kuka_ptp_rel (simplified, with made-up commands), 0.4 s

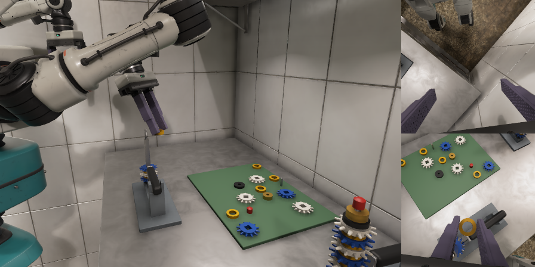R joints 130 49 -115 124 105 -106 -23, 352 -306 1078, 0 -43 -90, -100 0 0, 33. L joints 126 26 -94 87 122 -103 64, 427 107 1200, 0 0 -100, 0 100 0, 128. Torso joints 389. Base. Camera -247 -697 1272, 88 38 -29, 39 -92 -1

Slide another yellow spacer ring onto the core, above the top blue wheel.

R: PTP_REL {A1 0.38, A2 -11.70, A3 0.38, A4 -6.98, A5 5.41, A6 3.05, A7 2.82}
R: GRIP(28.1)
L: PTP_REL {A1 -0.05, A2 -0.01, A3 -0.03, A4 0.18, A5 -0.04, A6 0.12, A7 0.13}
SET_torso({t1 1.1})
